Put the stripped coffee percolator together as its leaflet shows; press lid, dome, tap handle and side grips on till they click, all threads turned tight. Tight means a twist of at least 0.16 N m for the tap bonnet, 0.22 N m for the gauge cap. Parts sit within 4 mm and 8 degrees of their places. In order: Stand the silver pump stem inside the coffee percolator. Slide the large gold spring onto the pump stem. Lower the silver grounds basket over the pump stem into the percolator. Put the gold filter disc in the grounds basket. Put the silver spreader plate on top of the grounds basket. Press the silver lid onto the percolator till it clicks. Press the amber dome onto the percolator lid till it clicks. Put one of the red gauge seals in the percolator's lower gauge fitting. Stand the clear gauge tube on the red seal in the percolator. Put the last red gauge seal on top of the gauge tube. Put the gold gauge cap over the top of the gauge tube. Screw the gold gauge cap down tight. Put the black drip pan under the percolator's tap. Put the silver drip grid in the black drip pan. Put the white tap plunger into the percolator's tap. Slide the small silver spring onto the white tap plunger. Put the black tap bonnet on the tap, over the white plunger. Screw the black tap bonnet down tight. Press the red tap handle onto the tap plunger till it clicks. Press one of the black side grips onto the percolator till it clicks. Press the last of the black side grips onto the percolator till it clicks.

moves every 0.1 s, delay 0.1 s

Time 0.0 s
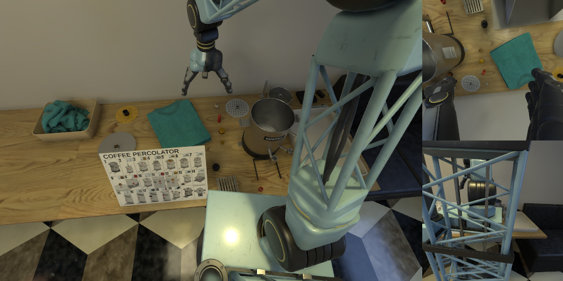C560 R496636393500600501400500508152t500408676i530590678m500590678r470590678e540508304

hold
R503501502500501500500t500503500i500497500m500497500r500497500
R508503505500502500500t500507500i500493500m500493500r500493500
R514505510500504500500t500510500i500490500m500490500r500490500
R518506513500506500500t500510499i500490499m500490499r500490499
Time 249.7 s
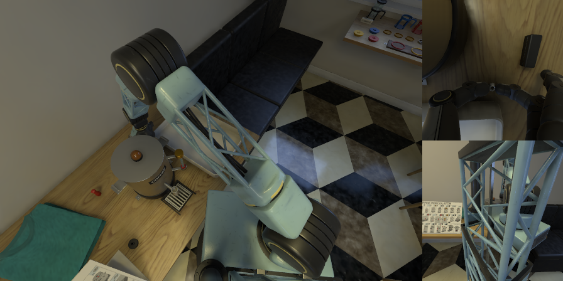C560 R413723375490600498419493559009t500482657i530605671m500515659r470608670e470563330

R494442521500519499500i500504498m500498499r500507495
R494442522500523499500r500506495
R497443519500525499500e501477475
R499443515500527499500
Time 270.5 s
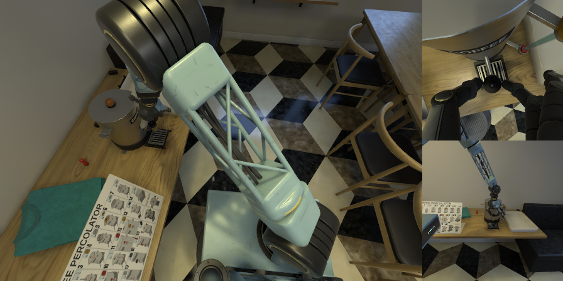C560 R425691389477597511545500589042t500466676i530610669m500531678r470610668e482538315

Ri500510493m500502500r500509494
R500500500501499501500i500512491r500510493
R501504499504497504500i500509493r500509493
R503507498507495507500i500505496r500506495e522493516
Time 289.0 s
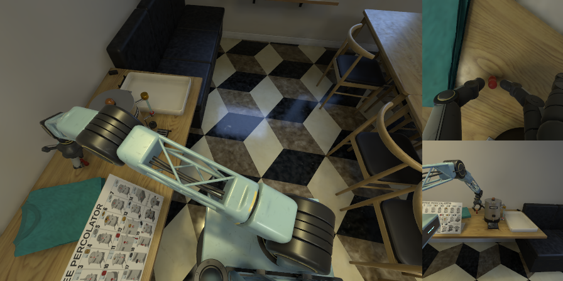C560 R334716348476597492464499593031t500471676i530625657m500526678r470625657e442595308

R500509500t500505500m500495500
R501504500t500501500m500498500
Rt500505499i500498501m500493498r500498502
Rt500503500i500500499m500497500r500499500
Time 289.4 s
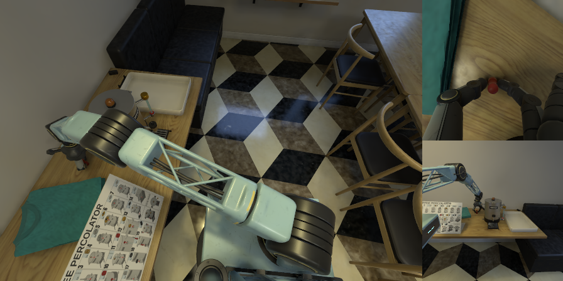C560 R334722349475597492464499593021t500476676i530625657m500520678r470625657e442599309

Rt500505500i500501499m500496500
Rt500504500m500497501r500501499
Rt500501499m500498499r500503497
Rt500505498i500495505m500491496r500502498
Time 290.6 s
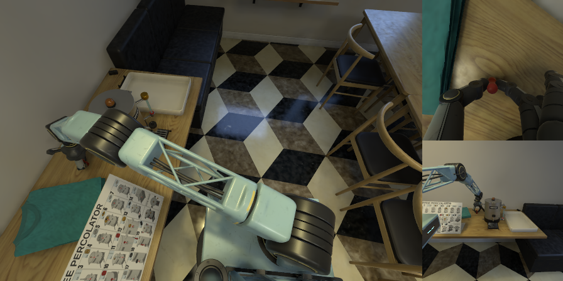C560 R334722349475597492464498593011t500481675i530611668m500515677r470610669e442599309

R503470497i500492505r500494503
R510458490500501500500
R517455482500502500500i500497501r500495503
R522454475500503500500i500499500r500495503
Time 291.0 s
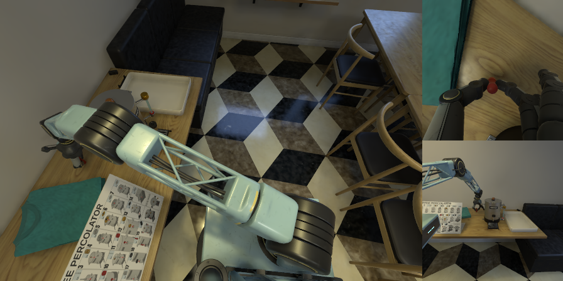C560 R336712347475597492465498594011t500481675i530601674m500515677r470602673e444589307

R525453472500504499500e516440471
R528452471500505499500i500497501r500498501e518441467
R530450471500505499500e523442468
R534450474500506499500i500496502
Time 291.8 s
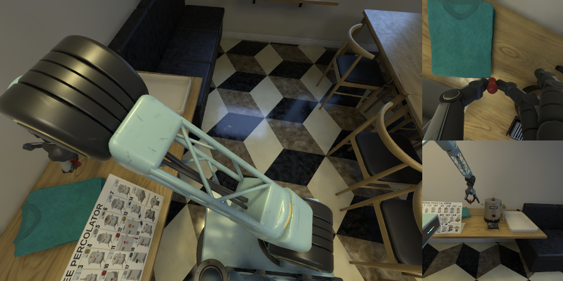C560 R361674328473596496480498598011t500481675i530595676m500515677r470598675e464541288

R561471517499508499500
R562475523499508499500
R563477525500508498500
R563477525500508498500e539474495
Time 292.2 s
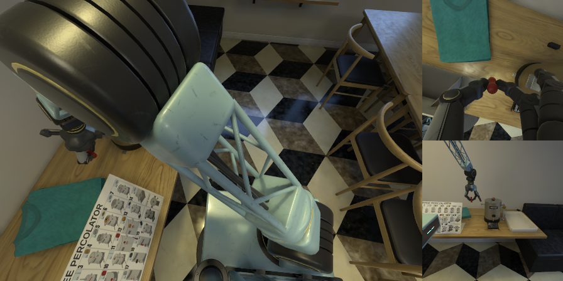C560 R385661333472596499491498600011t500481675i530595676m500515677r470598675e482525285

R562477525500508499500e539476495
R562478527499508499500e539478496
R561483530499508499500
R557490535500509499500
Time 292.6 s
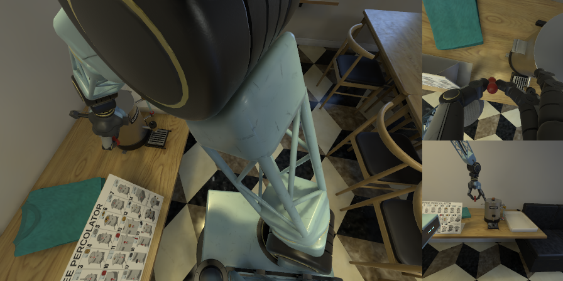C560 R410652343473596502502498600011t500481675i530595677m500515677r470598675e499514284

R547506544500509499500
R535521550500509499500
R520536553500507499500
R508543553500506499500
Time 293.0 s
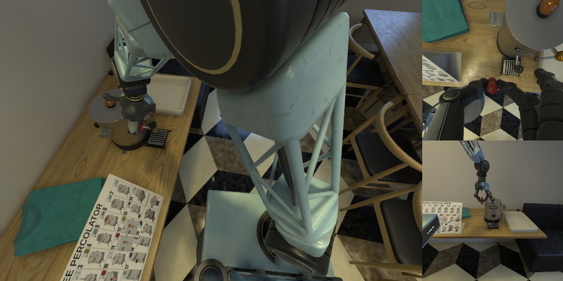C560 R428651358474596505513498599011t500481675i530595677m500515677r470598675e505512290

R503547551500506499500
R501547548500505500500
R500540536501503501500
R500531523501502501500
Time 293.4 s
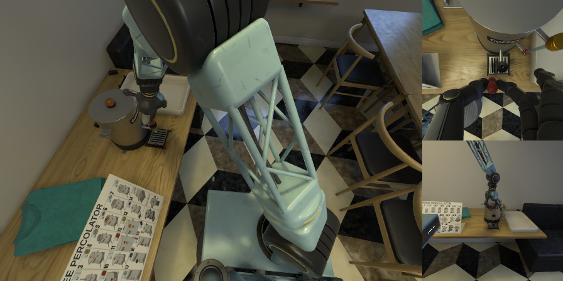C560 R432669378476597506522499598011t500481675i530595677m500515677r470598675e495524307

R499517510
hold
hold
hold
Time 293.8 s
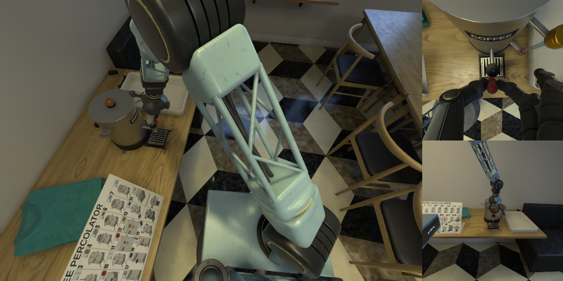C560 R432680387475597507524499597011t500481675i530595677m500515677r470598675e493530314

R500500500
hold
R500500500
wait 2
R493501502500500499500
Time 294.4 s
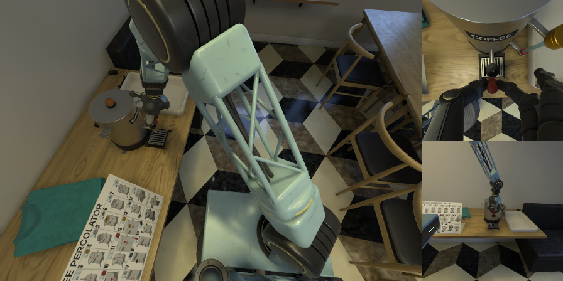C560 R432680387475597508524499597011t500481675i530595677m500515677r470598675e492530314

R486501504e484508496
R482502504500500498500e482509496
R486502503e486508497
R492504503e492506501
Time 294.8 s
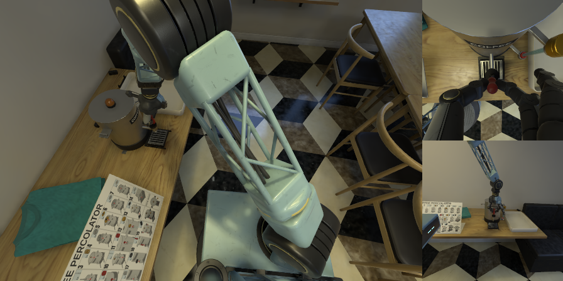C560 R428680388476597507524499597011t500481675i530595677m500515677r470598675e488532313

R498507501e496505503
R500509500e498504504
R501509500e499504504
hold
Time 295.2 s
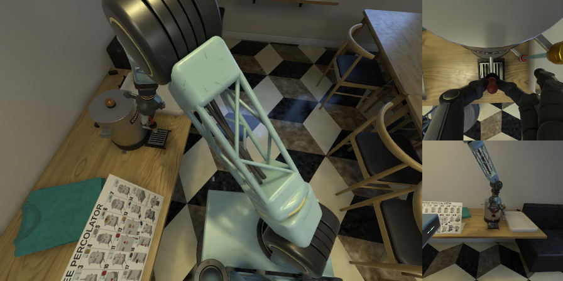C560 R425683389477597507524498597011t500481675i530595677m500515677r470598675e485535314

R500502500
hold
hold
R500506500t500514494i500502499m500480491r500501499
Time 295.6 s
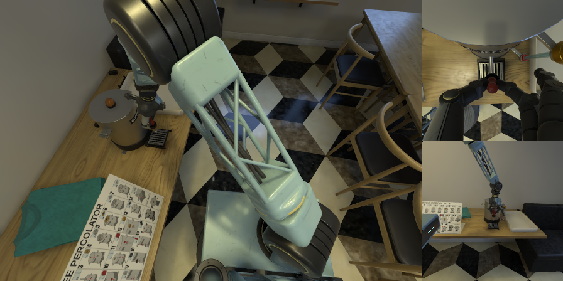C560 R425685389477597508524498597011t500481675i530595677m500515677r470598675e485536315

R499511500t500526487i500505497m500462478r500502498
R499514500t500537478i500504498m500448462r500501499
R499517500t500537478i500501499m500447462r500498500
R499517500i500498501m500447462r500497502
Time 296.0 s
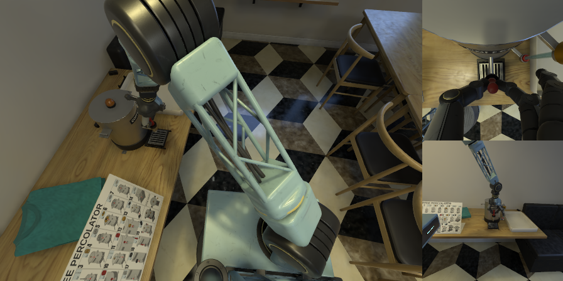C560 R424686389477597508524498597009t500482674i530598675m500515676r470599674e484537316

R498516501i500497501r500497502
Ri500497501r500498501
hold
R498515501
R499511501
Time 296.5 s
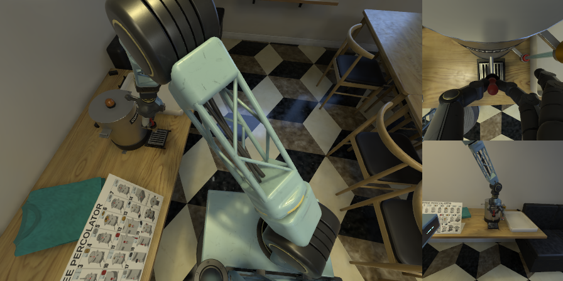C560 R424686389476597508524498597009t500483674i530595676m500515676r470595676e484537317

R499506501
R500501501
R500498500
R500497500
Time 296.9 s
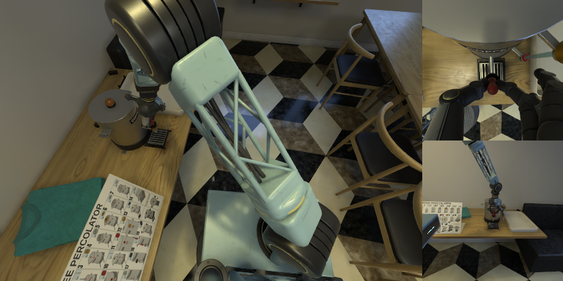C560 R425686389477597508524498597008t500483674i530595676m500514676r470595676e485536316

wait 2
Rt500519491m500470484
Rt500501500m500499500
Rt500499500m500501500
hold
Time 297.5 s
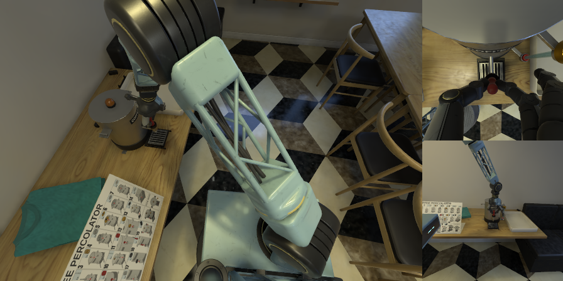C560 R425685389477597508524498597010t500482674i530595676m500515676r470595676e485536315

R500500500t500500499m500500499
Rt500499500i500502499m500501500r500502499
Rt500495500i500504498m500505500r500504498
Rt500490501i500516491m500511501r500515492
Rt500490501i500520489r500517490
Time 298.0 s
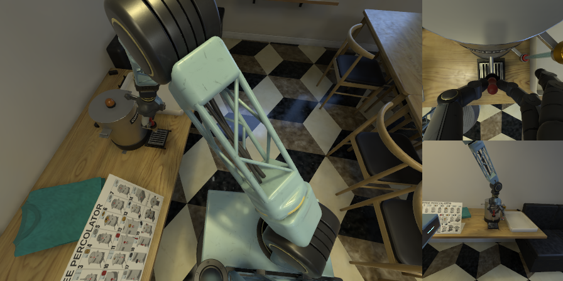C560 R425685389477597508524498597015t500479674i530596675m500518677r470597675e485536315

Rt500494501i500517490m500506501r500516490
Ri500512491r500514490
Ri500510492r500511492
R500492500t500495500m500505500r500508493
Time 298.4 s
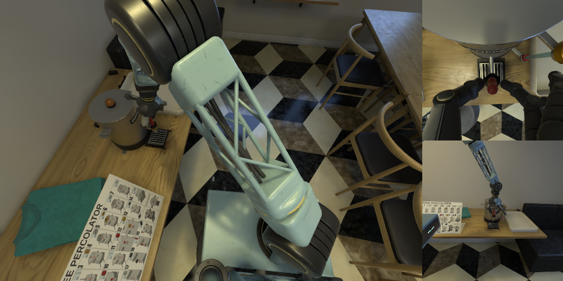C560 R425685389477597508524498597033t500471675i530616664m500527678r470616664e485536315

R501478500t500492500i500505496m500508500
R504464499500495500500i500502498r500502498
R510456497500487499500
R509455497500478499500i500501499r500501499
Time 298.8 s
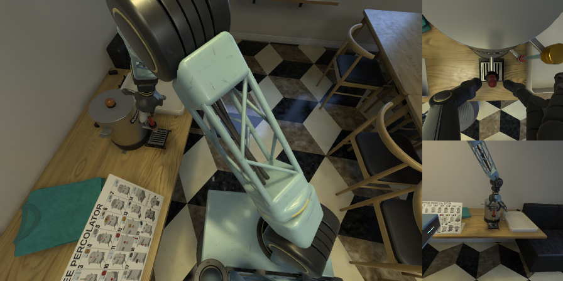C560 R426678389477597507522498598045t500465675i530624658m500533678r470623658e488532312

R500456499500471499500
R492461501500471499500
R490468501499476499500
R493478500499485499500
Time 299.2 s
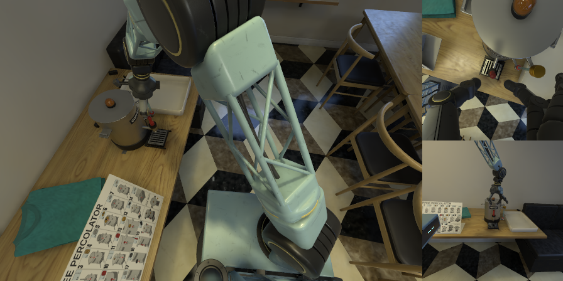C560 R426658388477597499482497598048t500463675i530624657m500535678r470624657e497525311

hold
R500498500
R500500500500500500500
hold
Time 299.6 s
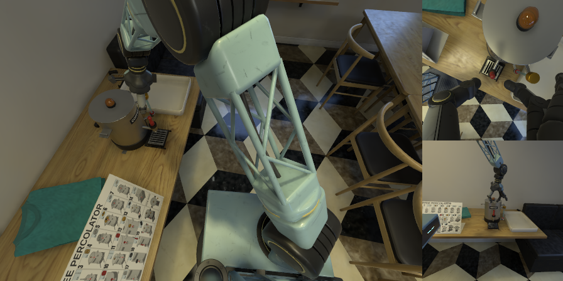C560 R425654388478598496473498596049t500463675i530624657m500535678r470624657e498525312

B503500501
B511500502
B523500504
B535500506
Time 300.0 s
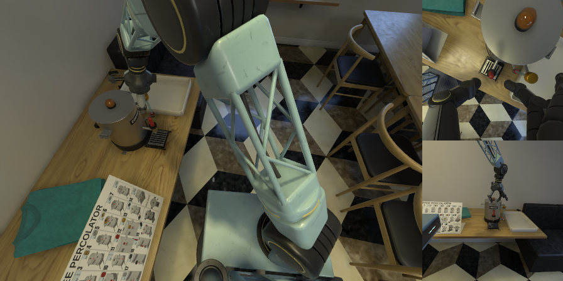C560 R424654388478598497473497596049t500463675i530624657m500535678r470624657e498525311

B546500508
B556501510
B563501512
B567501511
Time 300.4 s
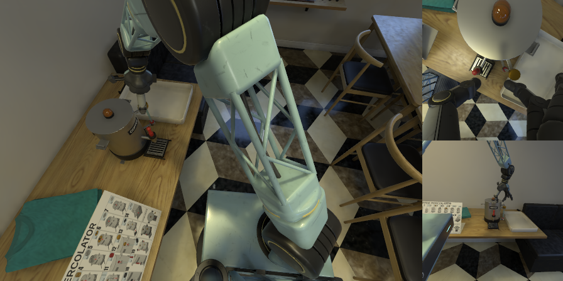C560 R424654388478598497473497596049t500463675i530624657m500535678r470624657e498525309

B569501510
B570501511
B567501511
B561500510
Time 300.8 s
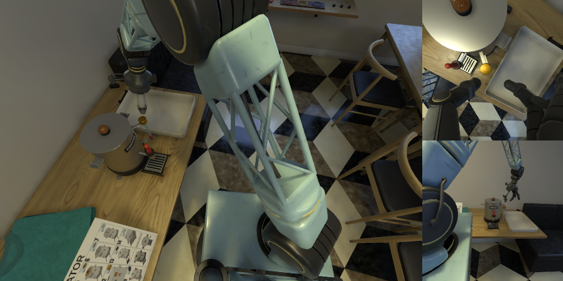C560 R424654388478598496473498596049t500463675i530624657m500535678r470624657e498525309

B554500509
B545500508
R500500499 B533500507
B520500504
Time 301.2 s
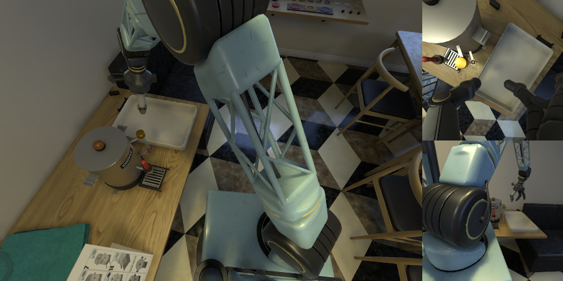C560 R424654388478598496473498596049t500463675i530624657m500535678r470624657e498525310

B510500503
B509500507
B517500517
B530501531
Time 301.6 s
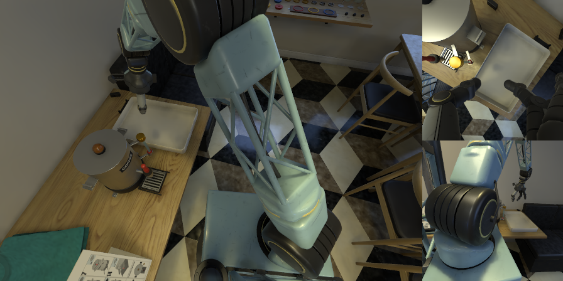C560 R424654388478598496473498596049t500463675i530624657m500535678r470624657e498525312

R499501501 B542502543
B551502552
R499500499 B559503558
B565504565
